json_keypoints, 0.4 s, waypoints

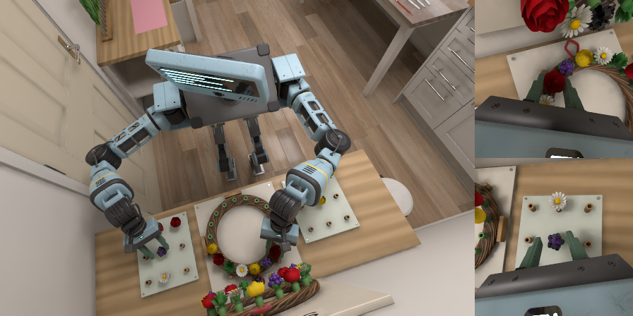R 629 -366 68, 54 21 -82, 35 -94 -1, 48. L 711 30 74, 52 -24 -82, -41 -91 0, 36. Base. Camera 741 -23 910, -43 0 -90, 19 98 -10
{"right": {"points": [564.6, -391.0, 166.1, 617.0, -334.7, 68.0, 640.8, -398.0, 67.7]}, "left": {"points": [648.6, 58.4, 172.8, 699.5, 4.5, 74.4, 722.6, 55.8, 74.3]}, "base": [0.0, 0.0, 0.000]}

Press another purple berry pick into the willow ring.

{"right": {"points": [565.3, -390.1, 146.4, 617.0, -334.2, 47.7, 640.8, -397.4, 47.5]}, "left": {"points": [648.2, 59.7, 146.9, 706.2, 21.3, 48.6, 714.6, 39.6, 48.5]}, "base": [0.4, -0.5, 0.000]}
